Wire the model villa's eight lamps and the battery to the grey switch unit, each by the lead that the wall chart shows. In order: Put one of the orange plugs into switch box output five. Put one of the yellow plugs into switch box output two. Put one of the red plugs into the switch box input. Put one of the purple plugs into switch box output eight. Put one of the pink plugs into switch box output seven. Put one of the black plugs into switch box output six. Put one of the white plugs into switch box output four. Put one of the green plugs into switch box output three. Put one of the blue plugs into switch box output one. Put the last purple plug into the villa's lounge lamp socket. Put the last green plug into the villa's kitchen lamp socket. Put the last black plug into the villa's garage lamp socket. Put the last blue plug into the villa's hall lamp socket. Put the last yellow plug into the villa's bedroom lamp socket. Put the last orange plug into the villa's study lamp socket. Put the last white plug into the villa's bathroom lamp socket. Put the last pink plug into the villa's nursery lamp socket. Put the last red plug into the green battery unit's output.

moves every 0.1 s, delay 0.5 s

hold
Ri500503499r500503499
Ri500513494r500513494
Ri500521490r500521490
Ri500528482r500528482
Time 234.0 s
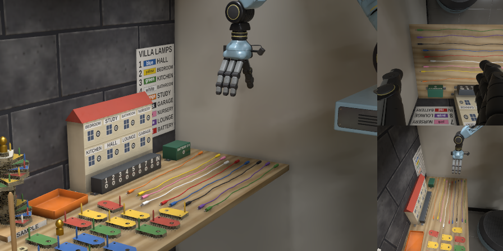C514 R546592802500600500444500417152t500408676i530590678m500590678r470590678e614451742

Ri500521485r500521485
Ri500512490r500512490
hold
Ri500508494r500508494
Ri500507494r500507494
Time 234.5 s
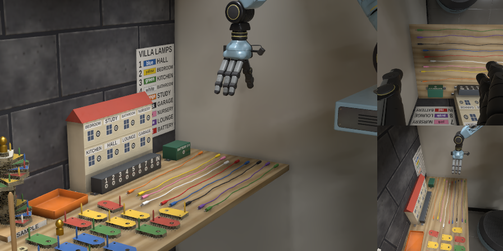C514 R546592802500600500444500417152t500408676i530611668m500590678r470611668e614451742

R501501497t500504500m500497500
R501503493501501502500t500507500m500493500
R502505488502501503500t500510500m500490500
R503507484503501505500t500511500m500489500
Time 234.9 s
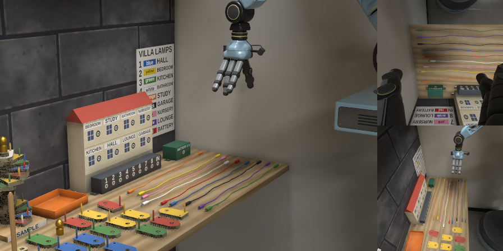C514 R546592802500600500444500417152t500407676i530619662m500590678r470619662e614451742

R505510477504502506500t500510499m500489499
R506513471506503507500t500508499m500489499
R507516463507503509500t500507499m500490499
R507518458508503510500t500506500m500490500
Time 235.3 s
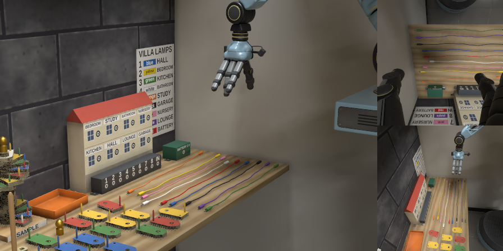C514 R547593800498600501443500418146t500414676i530625657m500583679r470625657e615449741

R509519457508503511500t500507500m500489500
R509519457508503511500t500508500m500488500
R508518461507503509500t500508500m500488500
R506515466506503507500t500509500m500488500
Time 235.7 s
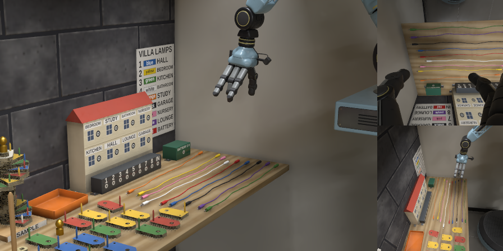C514 R549598789489599509441500420122t500424676i530625657m500569678r470625657e617444734

R504513472505502506500t500509500m500488498
R504511476505502506500t500509500m500488492
R504510479505502505500t500509500m500488488
R503508483504502504500t500509500m500489485e484502486
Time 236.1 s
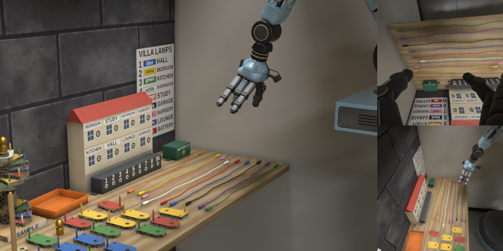C514 R552606773475595520437500422101t500432676i530625657m500556678r470625657e614440723

R502506487503501503500t500509500m500490489
R503503494t500510497m500490494
Rt500511492m500490498
R500500499t500512487m500490500
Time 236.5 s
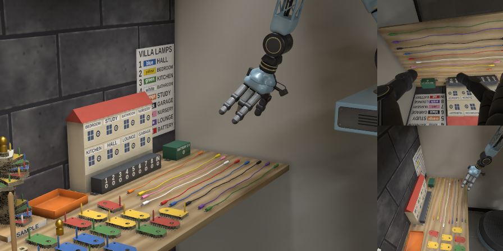C514 R554610763468591527434500425076t500441676i530625657m500541671r470625657e606440713

Rt500511484m500495500
Rt500510488m500495500
Rt500509493m500495499
Rt500507498m500496500
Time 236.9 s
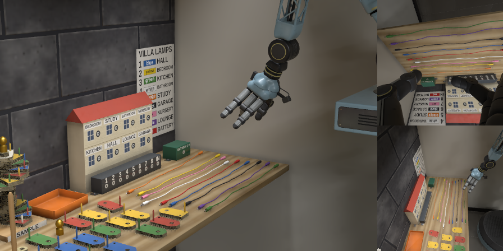C514 R554612759466589530434500425052t500453674i530625657m500528660r470625657e603440711

Rt500506500
Rt500505501m500499500
Rt500506501
hold
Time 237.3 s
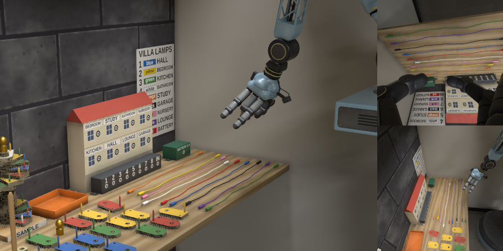C514 R554612759466589530434500425031t500466658i530625657m500521660r470625657e603440711

Rt500505500
Rt500505500
Rt500502499i500499501m500495498r500499501 B504500507
Ri500500499m500499500r500500499 B511500520
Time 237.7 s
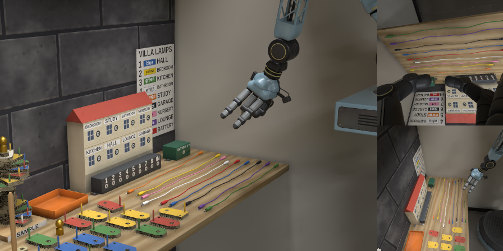C514 R554612759466589530434500425023t500473658i530625657m500519660r470625657e603440711

R498501500m500499500 B520501536
R497501499t500501500i500501499m500502501r500501499 B528501550
Ri500505496r500505496 B534502560
Ri500505496r500505496 B538502568
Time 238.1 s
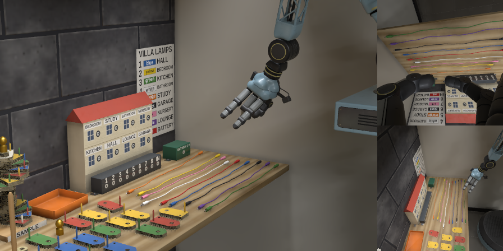C514 R554612759466589530434500425017t500478658i530625657m500518660r470625657e603440711

Rt500501500i500502498r500502498 B541503572
B541503571
Ri500500499r500500499 B538502566
B533502557
